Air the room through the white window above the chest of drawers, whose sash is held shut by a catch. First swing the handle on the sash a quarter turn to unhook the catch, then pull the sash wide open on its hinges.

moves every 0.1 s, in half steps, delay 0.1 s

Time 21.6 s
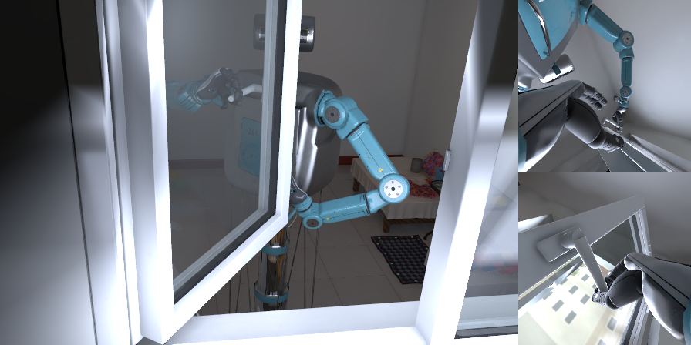C524 R490584569554523419523403488000t517532625i521543623m507546623e432614672 L519664616450454427529571436071t515496624i521411626m504411625e615670624

R397474539492488492500
R405480531492490492500
R415486523494492492500
R423492519496492493500
R430498515496492493500
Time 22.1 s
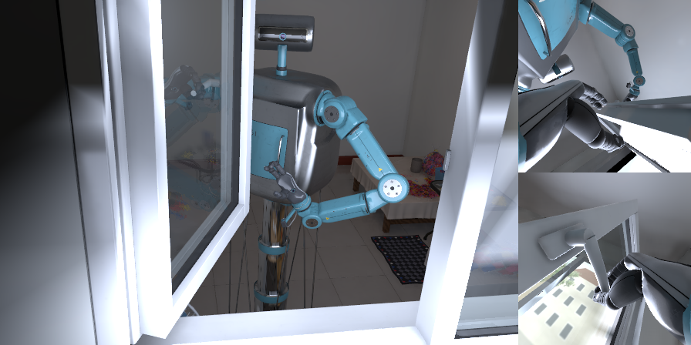C524 R466584576562513423516401496000t515534624i521543623m505547624e421613681 L519664616450454427529571436071t515496624i521411626m504411625e615670624

R435502512498494493500
R442502507499496496500t505534484i498483490m500492494
R451510506499496496500
R460510504t506532486i497480489m499491495
R466508503499498498500t506530486m497494497
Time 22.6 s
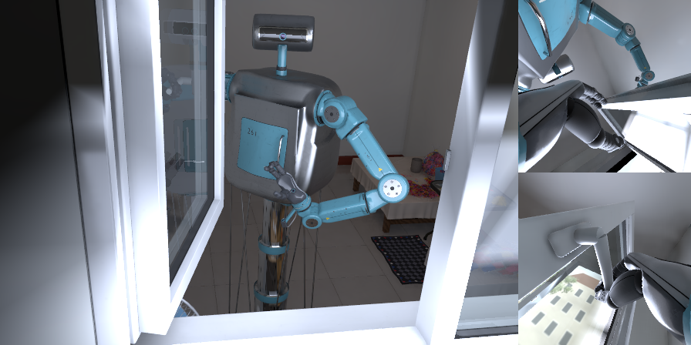C524 R451585578567508426510401499000t514539623i521546624m507547623e421614681 L519664616450454427529571436071t515496624i521411626m504411625e615670624

R471506501499498498500i497479488
R478506498t505531485i497481490m498492496
R488506499t506531485i497481489m501492496
R496504499501500498500t506531485i497480489
hold
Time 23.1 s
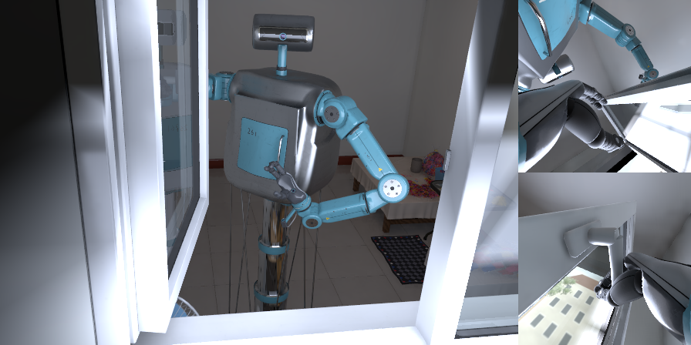C524 R446586579568507427509400499000t513542623i521546624m503546623e422614680 L519664616450454427529571436071t515496624i521411626m504411625e615670624

Rt505520492i498490495m502497498
Rt505519492i499491495
Rm502497498
Rt504520491m501494497
Ri495492496
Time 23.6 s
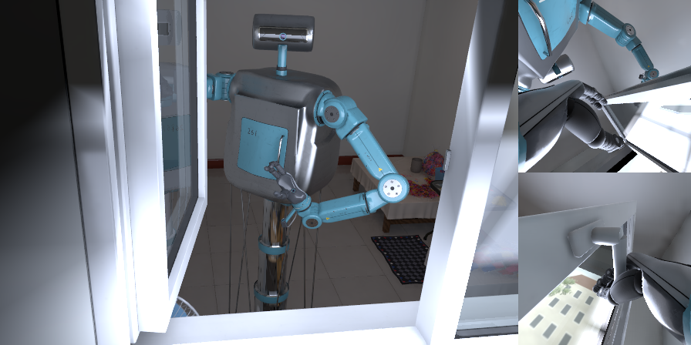C524 R446586579568506427509400499000t514546622i525545623m505549625e422614680 L519664616450454427529571436071t515496624i521411626m504411625e615670624

Rt503514493i496495497m499496497
Rt501496500i498509502m499510501
R498500501t501470504i502529505m498534504
Rt501460503i501541503m498537502
R498500501t501459501i500532501m501531499
R499500502i498521497m502515497
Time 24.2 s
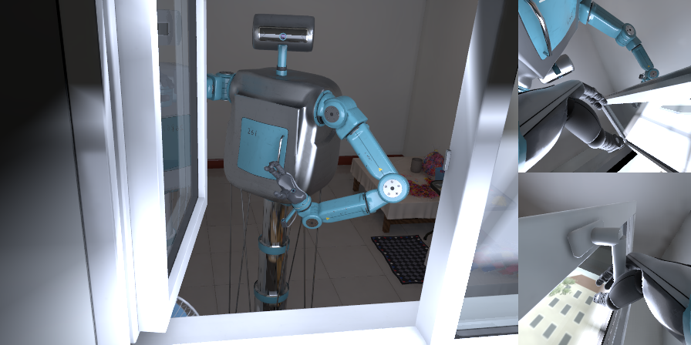C524 R446586579568506427509400499047t514518626i524578628m502582628e421614680 L519664616450454427529571436071t515496624i521411626m504411625e615670624

R497500503i498510498m502507499
Rt500496500
R497500503t500499500m500501500
R497500503t501501500i499500499m500500499
R495498503
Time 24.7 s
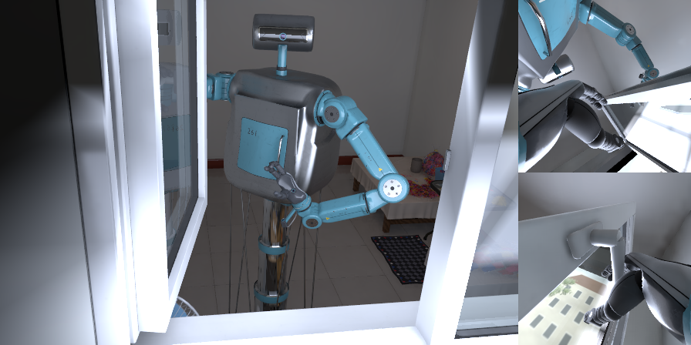C524 R445586580568506427509400499077t515500624i522592626m504592626e421614681 L519664616450454427529571436071t515496624i521411626m504411625e615670624

R495498505
R494498507
R488500513
R479498523
R468496535
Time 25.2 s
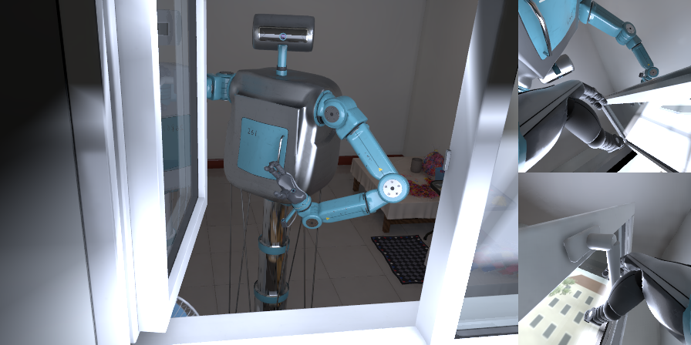C524 R443586582568506427509400499075t515502624i521592625m504592625e418614684 L519664616450454427529571436071t515496624i521411626m504411625e615670624

R459494547500502500500
R451492559500508500500
R445488568500514500500
R440486577500518500500
R439484583499522502500
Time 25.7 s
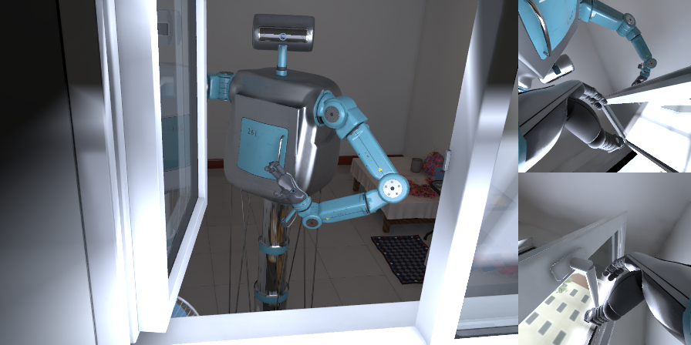C524 R431584596562506422508400498075t515502624i521592625m504592625e406614703 L519664616450454427529571436071t515496624i521411626m504411625e615670624

R438484585499524502500
R441482582500526500500
R446484572500524500500
R455486562500520500500
R467490545500516500500
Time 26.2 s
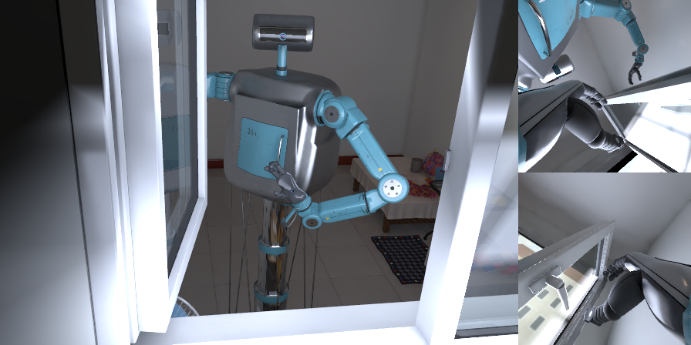C524 R415579616544507410508400497075t515502624i521592625m504592625e400616728 L519664617450454427529571436071t515496624i521411626m504411625e615670624

R478494529500510500500
R488498513
hold
R501500498500500500500
hold
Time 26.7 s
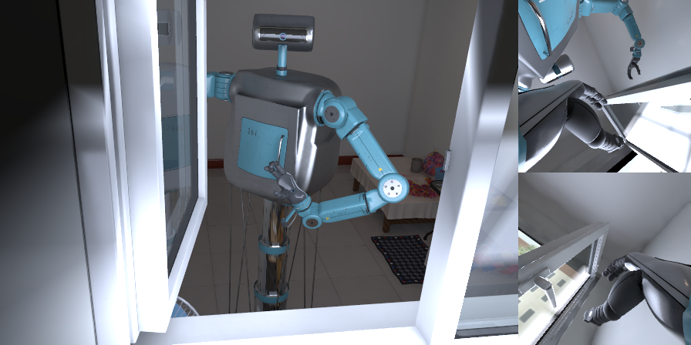C524 R411578621538507408508400496075t515502624i521592625m504592625e400616732 L519664617450454427529571436071t515496624i521411626m504411625e615670624

hold
hold
hold
hold
R500500500
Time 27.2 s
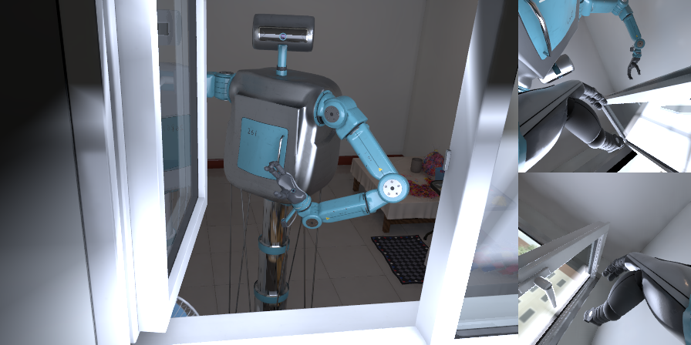C524 R411578621538507408508400496075t515502624i521592625m504592625e400616732 L519664616450454427529571436071t515496624i521411626m504411625e615670624

hold
hold
hold
hold
hold
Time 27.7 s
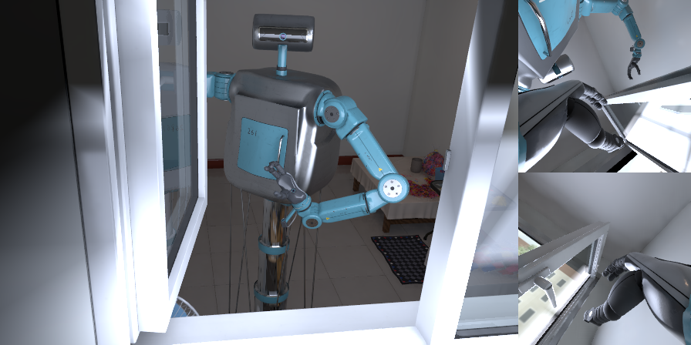C524 R411578621538507408508400496075t515502624i521592625m504592625e400616732 L519664616450454427529571436071t515496624i521411626m504411625e615670624

done
